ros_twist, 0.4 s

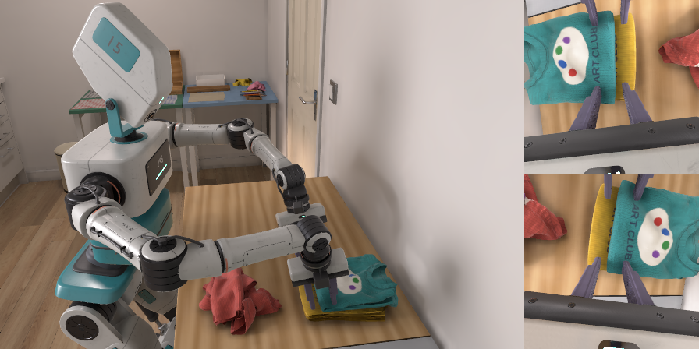R 604 -247 67, 14 29 -95, 97 16 19, 42. L 583 -110 67, 24 -25 -94, -95 -25 -18, 42. Base. Camera 531 -1051 795, -8 90 -43, 100 8 -2

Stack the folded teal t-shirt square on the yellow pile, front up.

right_twist: {linear: {x: 0.003, y: 0.004, z: -0.011}, angular: {x: 0.00, y: 0.00, z: 0.00}}
right_gripper: {position: 0.042}
left_twist: {linear: {x: 0.003, y: -0.002, z: -0.009}, angular: {x: 0.00, y: 0.00, z: 0.00}}
left_gripper: {position: 0.042}
cmd_vel: {linear: {x: 0.000, y: 0.000}, angular: {z: 0.000}}
